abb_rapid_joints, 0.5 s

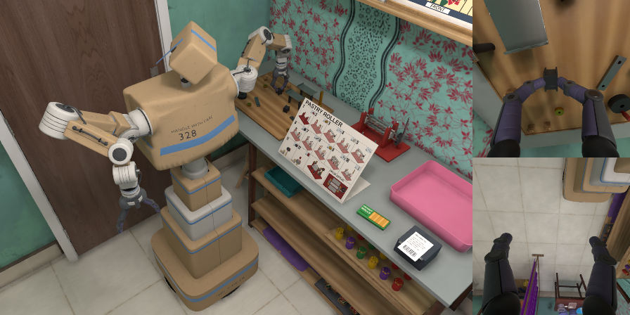R joints -14 134 16 133 -56 27 64, 273 -383 229, 0 0 -100, 0 100 0, 126, tips 0 -74 146, 0 74 147. L joints 74 133 -126 60 -50 32 106, -206 705 66, -1 0 -100, -18 -98 0, 16, tips 0 16 145, 0 -17 146. Torso joints 506. Base. Camera 1169 -607 1345, -58 42 -69, 60 80 -2
T_ROB_R: MoveAbsJ [-13.8,134.0,16.1,133.1,-56.0,27.0,63.8], vmax, fine, tool0;
T_ROB_R: g_MoveTo 126.1;
T_ROB_R: Set_thumb [0.0,-74.4,146.1];
T_ROB_R: Set_index [0.0,73.6,146.7];
T_ROB_L: MoveAbsJ [74.4,132.6,-126.4,60.2,-49.8,32.0,105.5], vmax, fine, tool0;
T_ROB_L: g_MoveTo 15.9;
T_ROB_L: Set_thumb [0.0,16.0,144.7];
T_ROB_L: Set_index [0.0,-16.6,145.7];
Set_torso [505.9];
Set_base [0.0,0.0,0.0];

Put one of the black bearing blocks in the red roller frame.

T_ROB_L: MoveAbsJ [54.6,134.0,-106.7,70.8,-54.0,36.6,99.6], vmax, fine, tool0;
T_ROB_L: g_MoveTo 1.3;
T_ROB_L: Set_thumb [0.0,-16.1,125.7];
T_ROB_L: Set_index [0.0,28.7,114.7];
Set_base [-0.2,0.0,0.0];
